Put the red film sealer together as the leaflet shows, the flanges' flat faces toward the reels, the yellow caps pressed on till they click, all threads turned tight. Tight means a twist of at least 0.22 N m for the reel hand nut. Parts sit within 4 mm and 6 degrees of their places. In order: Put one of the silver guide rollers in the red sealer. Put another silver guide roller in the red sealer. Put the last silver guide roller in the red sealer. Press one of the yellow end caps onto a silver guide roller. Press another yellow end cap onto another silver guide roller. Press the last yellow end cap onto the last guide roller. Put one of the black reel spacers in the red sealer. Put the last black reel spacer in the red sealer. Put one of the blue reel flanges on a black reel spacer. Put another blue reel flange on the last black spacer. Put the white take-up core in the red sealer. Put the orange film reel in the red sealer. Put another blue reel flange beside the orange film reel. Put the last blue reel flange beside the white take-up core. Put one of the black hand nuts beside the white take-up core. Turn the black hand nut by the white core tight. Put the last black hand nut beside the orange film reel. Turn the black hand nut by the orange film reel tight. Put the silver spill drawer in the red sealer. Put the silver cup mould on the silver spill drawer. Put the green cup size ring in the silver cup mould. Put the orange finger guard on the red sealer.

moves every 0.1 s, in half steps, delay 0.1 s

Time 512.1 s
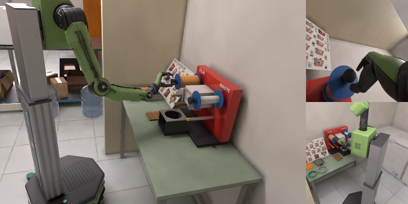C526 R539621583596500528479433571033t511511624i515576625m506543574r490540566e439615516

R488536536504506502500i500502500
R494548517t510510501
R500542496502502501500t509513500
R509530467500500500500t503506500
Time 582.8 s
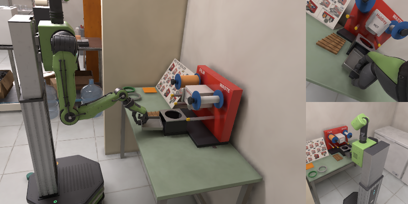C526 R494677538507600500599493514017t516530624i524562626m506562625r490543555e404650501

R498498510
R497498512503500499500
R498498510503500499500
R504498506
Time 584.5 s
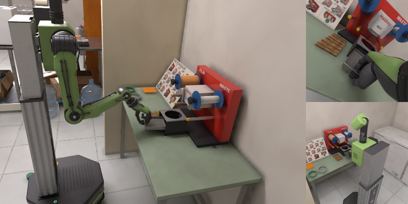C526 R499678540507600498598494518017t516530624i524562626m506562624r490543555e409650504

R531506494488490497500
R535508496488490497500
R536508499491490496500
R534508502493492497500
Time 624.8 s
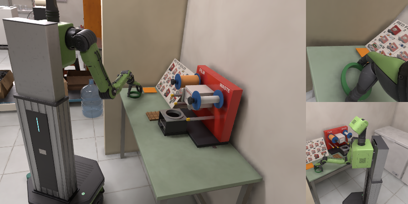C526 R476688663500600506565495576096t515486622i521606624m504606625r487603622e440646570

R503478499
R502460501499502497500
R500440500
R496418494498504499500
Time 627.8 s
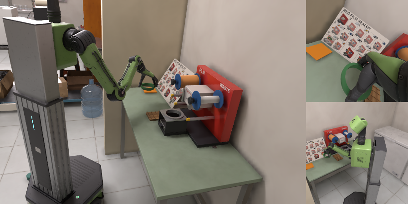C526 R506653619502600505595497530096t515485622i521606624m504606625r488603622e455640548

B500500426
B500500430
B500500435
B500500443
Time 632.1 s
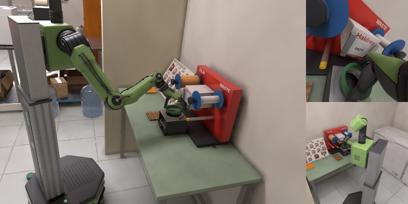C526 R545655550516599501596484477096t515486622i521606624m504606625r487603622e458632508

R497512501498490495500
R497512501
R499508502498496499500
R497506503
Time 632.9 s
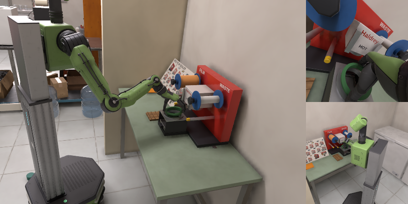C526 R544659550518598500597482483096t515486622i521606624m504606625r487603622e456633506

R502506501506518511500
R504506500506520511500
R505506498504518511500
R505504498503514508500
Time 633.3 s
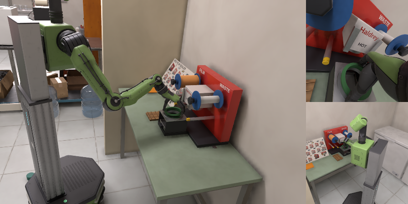C526 R544660550511599503595490470096t515486622i521606624m504606625r487603622e459632511

R503502497501510507500
R503500499500506504500
R502500501
hold
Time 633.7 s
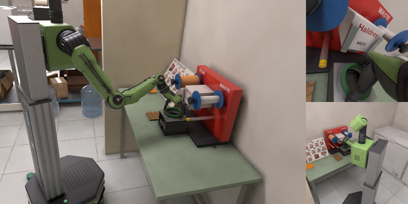C526 R545661550507600504593495464096t515486622i520606624m504606626r487603622e460632514

R500500500t498512503i500495502m499495501r501497501
hold
hold
Rt500506502i500498501m500498500r500498500
Rt501500500i500501500m501500500r500500499
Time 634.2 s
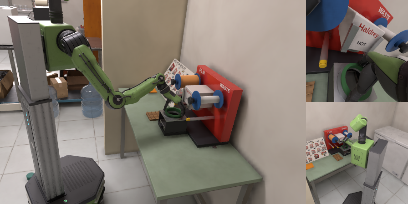C526 R545661550507600504593495464096t515485622i521605624m504606626r487603622e460632514

Rt501499500i500502499m500502499r500502500
Rt500499499i500503498m500503498r500503500
Rt500498499i500505497m500504497r500504499
Rt500494496i500512493m500510494r500510495
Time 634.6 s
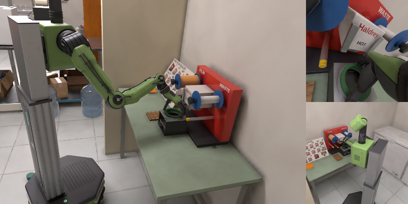C526 R545661550507600504593495464096t515482621i521605624m504608624r487605622e460632513

Rt500493496i500508495m500507496
Rt500496497i500507495m500503498r500507496
Rt500499499i500504497
hold
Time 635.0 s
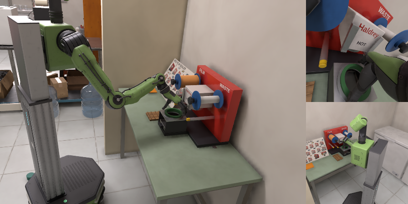C526 R545661550507600504593495464096t515476618i521613621m504616620r487615617e460632513

Rt501502500
hold
R496496500
R490490498t499500500
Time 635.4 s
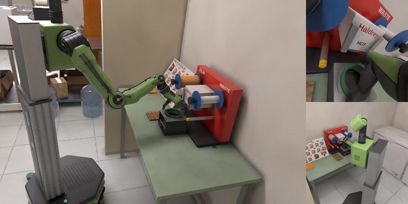C526 R545660550507600504593495464096t516479618i521615619m504615620r487616616e460632513

R479480493498502499500
R470470489496502498500
R456468476497504492500t500498499i500502498m500502499r500502499
R442468458498508486500t500498499
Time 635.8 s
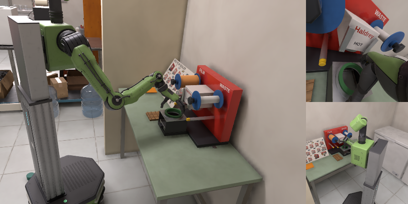C526 R540655548509600502592492462096t515478618i521615619m504615620r487616616e458632507

R432480443500506480500
R431498434502502477500
R449516438503498479500
R481530445501494487500
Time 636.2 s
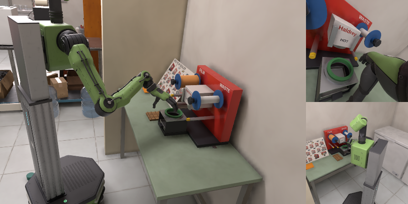C526 R526653535525597502589478460096t515477617i521617617m504617619r487618615e448624481

R501530463
R502518486498498499500
hold
hold
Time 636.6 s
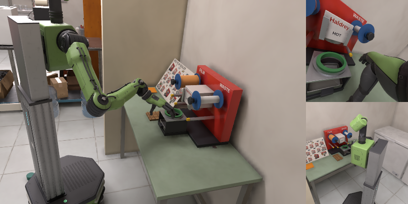C526 R525657528528596502589475462096t515477617i521617617m504617619r487618615e447619475

R500500500
B499500502
B495500509
B489500521
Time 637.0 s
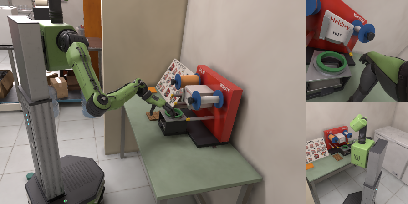C526 R525657529528596502589475463096t515477617i521617617m504617619r487618615e447619475

R497498501 B482500532
B477499542
R497498501 B473499552
R499498502500500500500 B469498559
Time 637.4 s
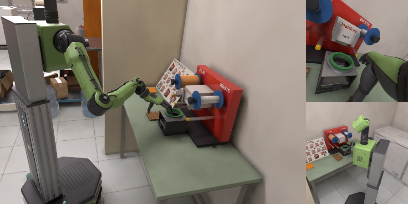C526 R521657540528596505593475472096t515477617i521617617m504617619r487618615e449619480

R501500503 B464498565
B461497571
B459497575
B458497577
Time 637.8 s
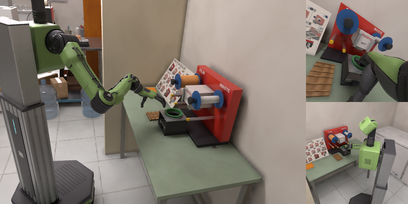C526 R508657561526596511596475492096t515477617i521617617m504617619r487618615e450620487

B457497578
B458497578
B459497576
B461497572
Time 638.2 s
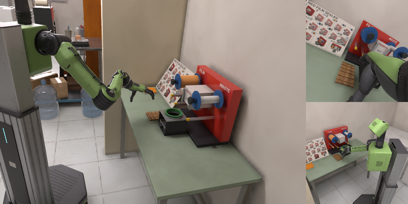C526 R489657581523596516596475515096t515477617i521617617m504617619r487618615e450619495

B463497567
R500500500 B467498560
B472498551
B476498544
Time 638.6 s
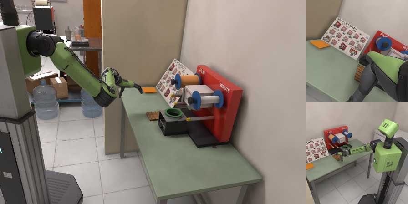C526 R470657593519596521591475533096t515477617i521617617m504617619r487618615e449619502

B481499534
R500502500 B487499522
B493499513
R503502499 B500499505
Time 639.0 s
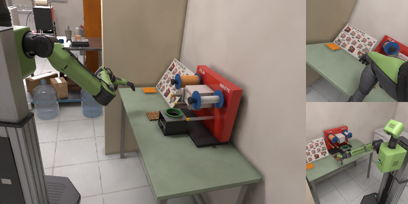C526 R460657598517596522587475542096t515477617i521617617m504617619r487618615e448619504

B508499499
B517499496
B527499495
B536499495
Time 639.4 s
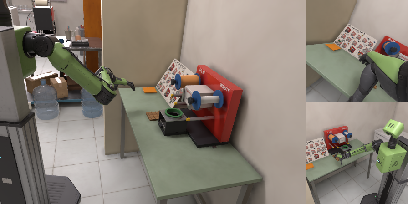C526 R462657600518596522588474540096t515477617i521617617m504617619r487618615e449619508

B544500494
B551499491
R499500502 B557499486
B562499485
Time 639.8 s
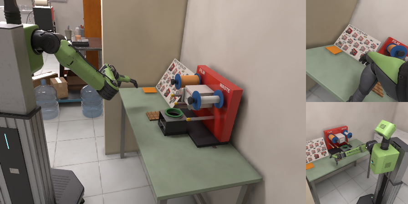C526 R467657616518596522589474537096t515477617i521617617m504617619r487618615e451619525

B565499485
B568499483
B569499483
B569499483
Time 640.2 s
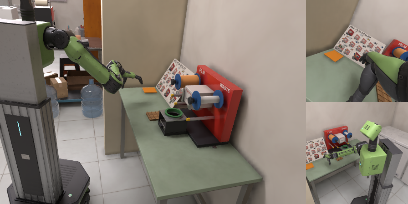C526 R476657638519596521591475532096t515477617i521617617m504617619r487618615e454619548

B567499483
B563499484
B558500485
B553500486
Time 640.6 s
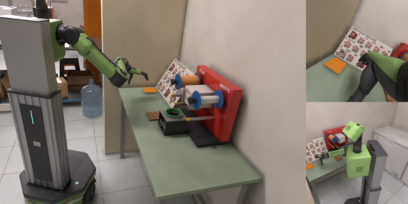C526 R485657659520596519593475528096t515477617i521617617m504617619r487618615e459619570

B546500487
B538500489
B529500492
B520500494
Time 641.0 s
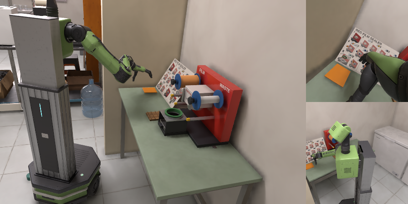C526 R492657673521596519594475524096t515477617i521617617m504617619r487618615e463619584

B511500496
hold
hold
hold
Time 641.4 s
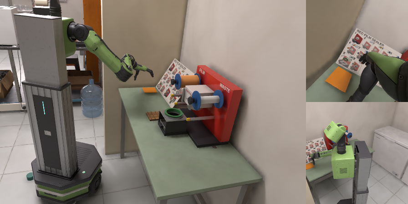C526 R494657676521596519594475524096t515477617i521617617m504617619r487618615e463619586

hold
hold
R520526496493504501500 B500500500
R542552495483506503500
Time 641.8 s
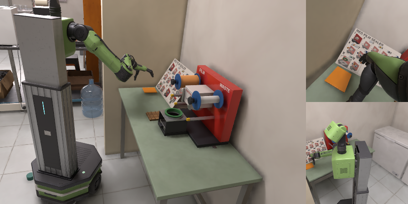C526 R494658675521596518594475524096t515477617i521617617m504617619r487618615e462620586

R561562515481510507500
R569560536482512511500
R555550549485510513500
R533536548490504513500
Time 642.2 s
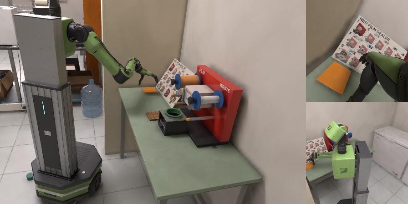C526 R507672679515599503597485519096t515477617i521617617m504617619r487618615e456629603

R516518533494502508500
R506508520498500505500
R502502510
hold
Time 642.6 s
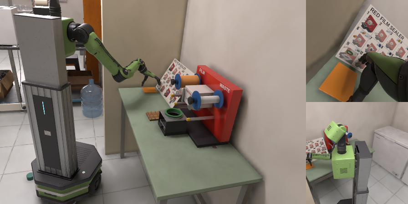C526 R509676686508600499598492518096t515477617i521617617m504617619r487618615e455631612

hold
hold
hold
hold
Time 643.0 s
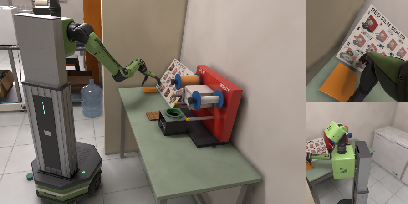C526 R510676686509600499598492519096t515477617i521617617m504617619r487618615e455631612

hold
R498520514503500503500
R495538526506498507500
R493544525506496507500
R494538517505498504500
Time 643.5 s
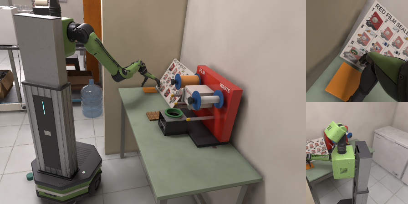C526 R509682690505600502598495520096t515477617i521617617m504617619r487618615e452632616

R496534509505498504500
R498528504505498502500
R500524500
R501518498
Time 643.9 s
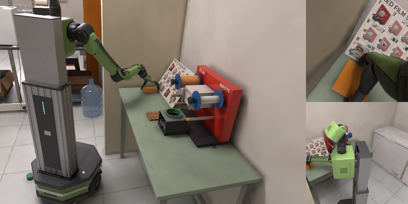C526 R508689692503600505598497521096t515477617i521617617m504617619r487618615e450633617

R498508499502500501500
hold
R500500500
hold
Rt500502502i500497503m500496503r500496503
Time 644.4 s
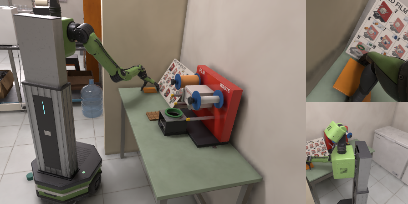C526 R508690692502600506598497521096t515477617i521617617m504617619r487618615e450634617

Rt500505503m500495503r500495503
Ri500495503m500495503r500494503
Ri500492504m500494503r500494503
Rm500495503
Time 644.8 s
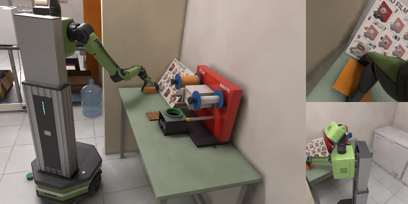C526 R508690692502600506598497521096t515481619i521611621m504611623r487611619e450634617

Rt500502501i500495503m500495503r500496502
Rt500505503i500495503m500494502r500496501
Rm500493501r500496501
Rt500500499i500499500m500493500r500494501
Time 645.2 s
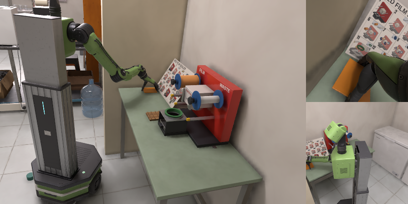C526 R508689692503600506598496521096t515482621i521606624m504606625r487606621e450634617

R498504499m500499500r500494500
Rt500511504i500497501r500499500
Rt499517506i500496501m500499501r500499500
Rt499521507i500495502m500497501
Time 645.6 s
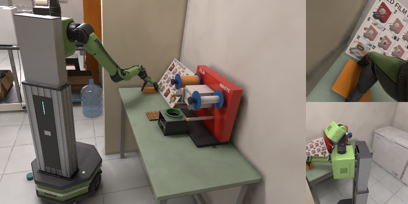C526 R508689692503600506598496521096t515481621i521605624m504605625r487604621e450634617

hold
Rt500518505
Rt501518505i500493502r501496501
hold
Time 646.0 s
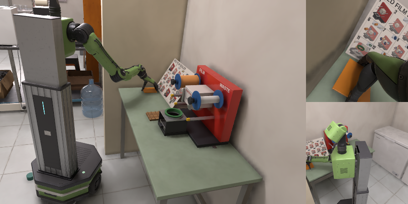C526 R508689692502600506598497521096t515483621i521606624m504605625r487605621e450634617

hold
hold
R502494496498500499500
R500482496
R498462495497500497500
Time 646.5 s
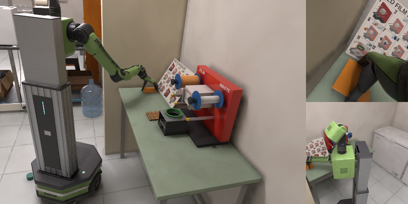C526 R508689692503600505598496521096t516484622i521606624m504606625r488605621e451633616

R489450486492496494500t499515504i500492503m500495501r500495501
R466462463479486493500
R440482442469474495500
R414492443470466498500
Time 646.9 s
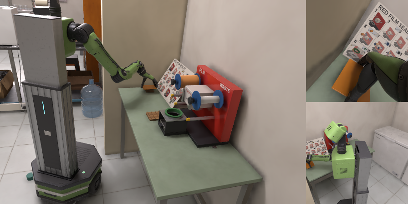C526 R503681685507600495596495528096t516483621i521605624m504605626r487605621e452633608

R398490454476464500500
R391480470486468502500
R390468486496472505500
R406464495502480505500
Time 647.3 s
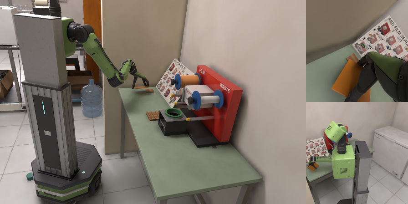C526 R482676676510598483586500551096t516483621i521605624m504605626r487604621e447636596

R430468499506488505500
R459482503505494504500
Rt498516504i500494502
R497500503
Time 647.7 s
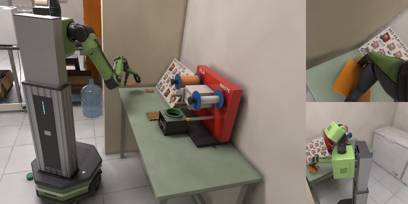C526 R470671676509599487581500558096t516483621i521605624m504605626r487604621e444638594

hold
hold
B500500494
B500500484
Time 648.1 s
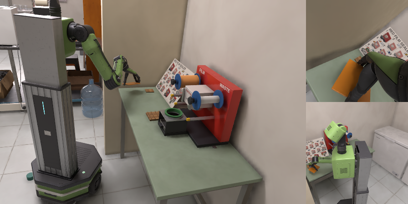C526 R470671675509599487581501558096t515483621i521605624m504605626r487604621e444638594

B500500472
R501500498 B500500461
B500500451
B500500443
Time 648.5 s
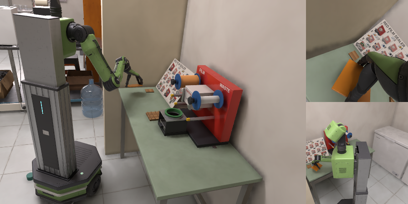C526 R478671662507599486587501548096t515483621i521605624m504605626r487604621e443638584

B500500436
R499500497 B500500430
B500500425
R501498498 B500500422
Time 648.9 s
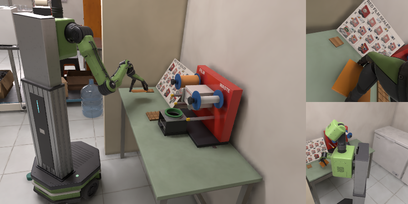C526 R488671634504599484596501529096t515483621i521605624m504605626r487604621e438638566

B500500421
B500500423
R500498500500500500500 B500500424
B500500429
